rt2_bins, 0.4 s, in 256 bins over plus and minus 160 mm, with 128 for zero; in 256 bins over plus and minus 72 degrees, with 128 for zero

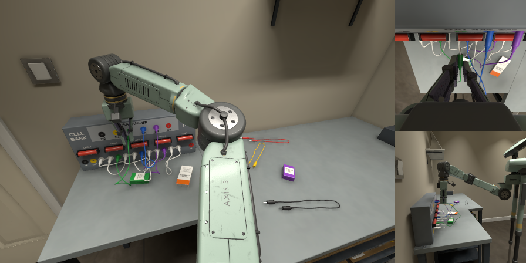R 658 406 179, 6 3 -100, 51 -86 0, 10. Base. Camera 242 24 517, 82 23 -53, 27 -96 0

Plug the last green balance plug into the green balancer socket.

0 137 133 128 128 128 128 255 128 128 128
